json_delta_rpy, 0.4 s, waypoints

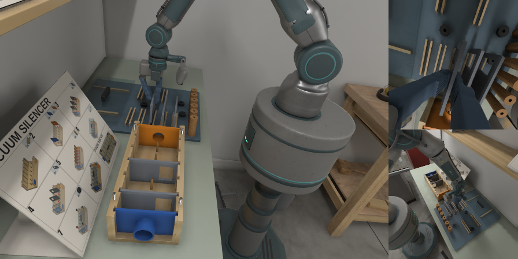R 545 -40 114, 1 0 -100, -99 -12 -1, 8. Base. Camera 353 820 621, 2 -81 -58, -98 -12 14

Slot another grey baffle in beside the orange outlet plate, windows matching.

{"arm": {"position": {"x": -14.9, "y": 38.4, "z": 90.0}, "rotation": {"roll": -0.1, "pitch": 0.1, "yaw": -14.4}, "grip": 0.00}, "base": {"forward": 0.1, "left": 0.0, "turn_left": 0.0}}
